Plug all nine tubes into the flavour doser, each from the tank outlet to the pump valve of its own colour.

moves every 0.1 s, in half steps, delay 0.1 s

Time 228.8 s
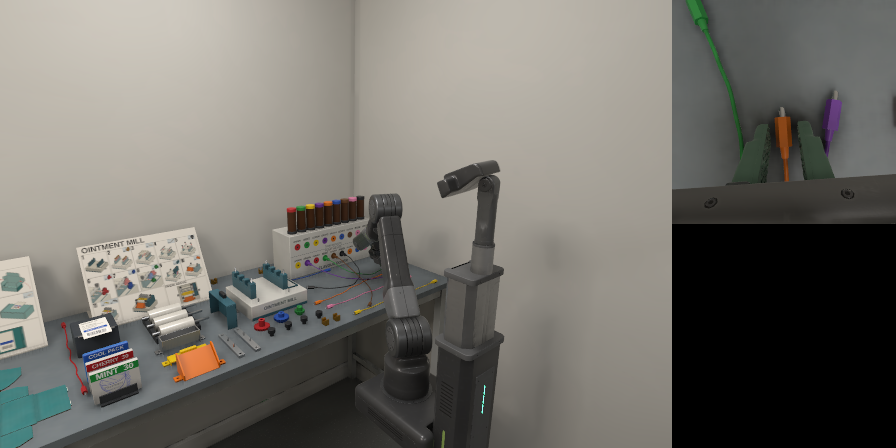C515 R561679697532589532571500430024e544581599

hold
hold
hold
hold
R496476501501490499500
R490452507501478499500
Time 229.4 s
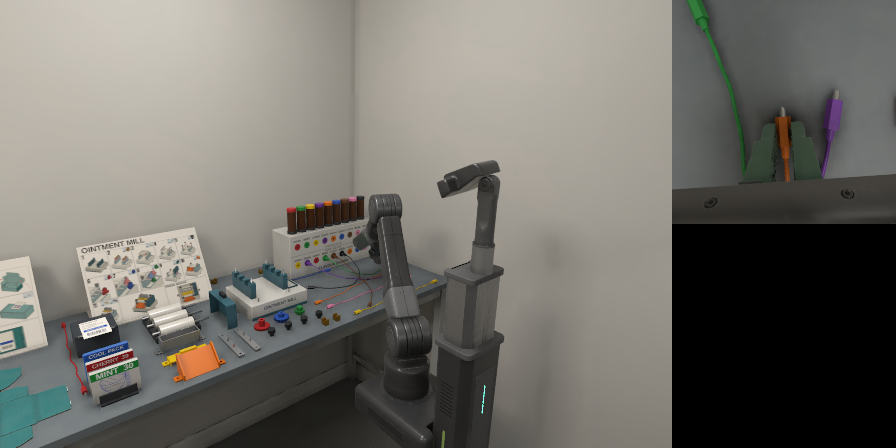C515 R561679697532589532571500430012e544581599

R487448507500470500500
R486456505500466500500
R484458507501464501500
R481458510501464501500
R480460511500464500500
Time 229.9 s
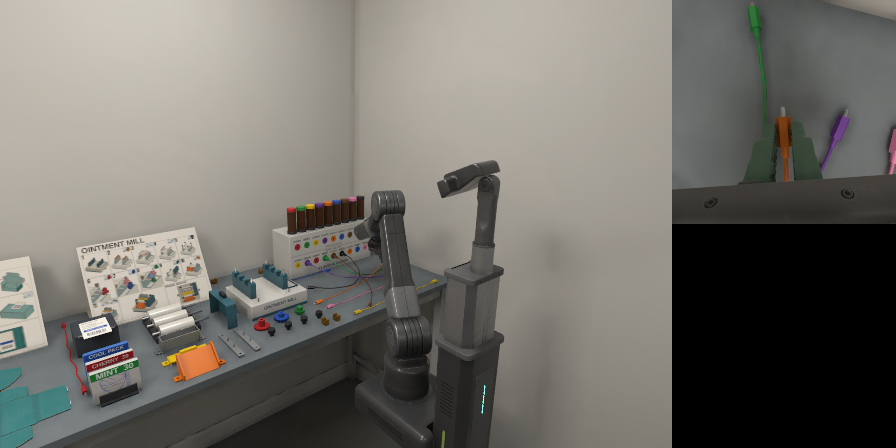C515 R557667699522589540588500452012e546576592

R477464511500466500500
R474464511500466500500
R472470514500464500500
R466476516500464500500
R463484516500464500500
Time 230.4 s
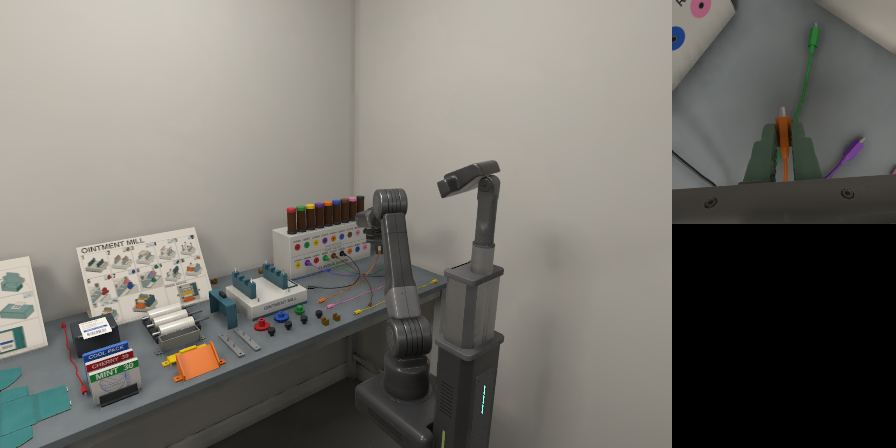C515 R551658703507589545599500485012e546574590

R460492516500464500500
R459500518500464500500
R459504518500464500500
R462508518501464501500
R464510518501464501500
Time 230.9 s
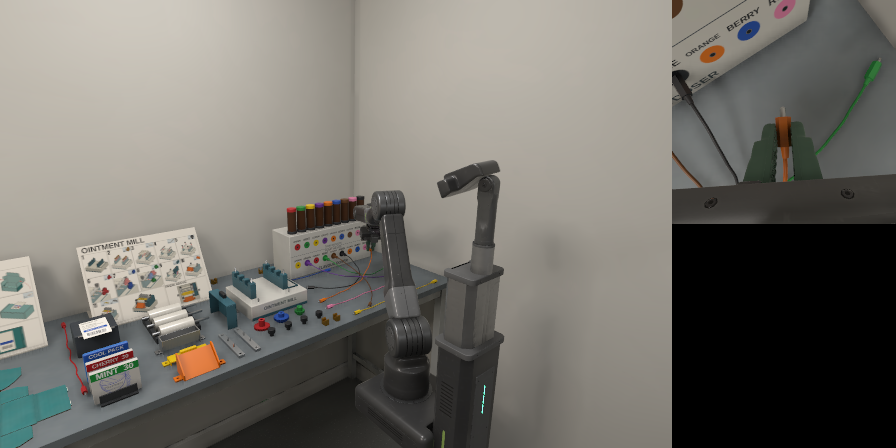C515 R539657709492589545598499520012e545577594

R464512518500464500500
R466516519500464500500
R469520519500466500500
R471526519500468500500
R474528519500474500500
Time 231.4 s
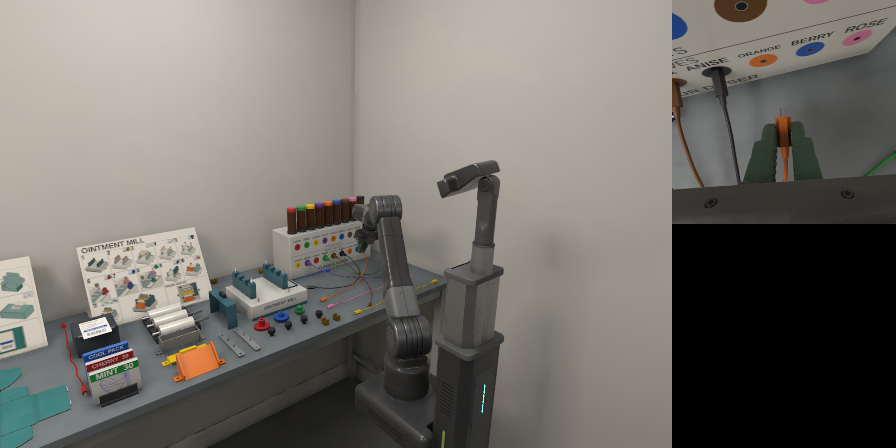C515 R530661715477589539586500551012e544583602

R484518512501486501500
hold
hold
hold
hold
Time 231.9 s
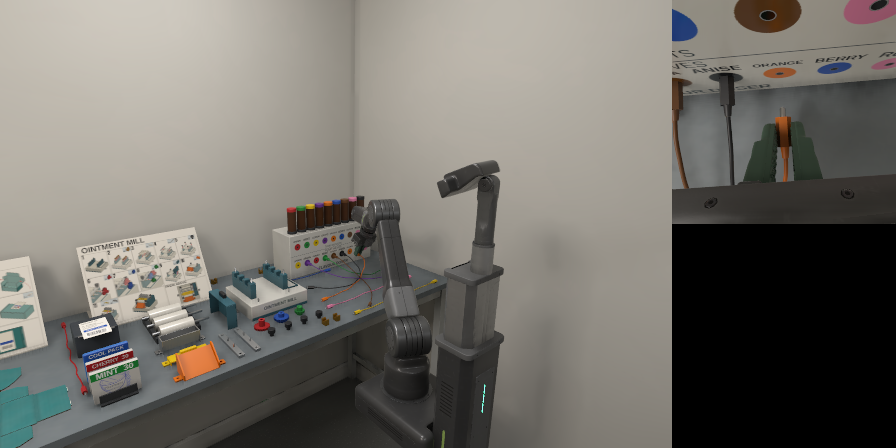C515 R526666718471589537579500562012e544587607

R488498514499500499500
R477498528
R476502529499500499500
R480498522
R481496518
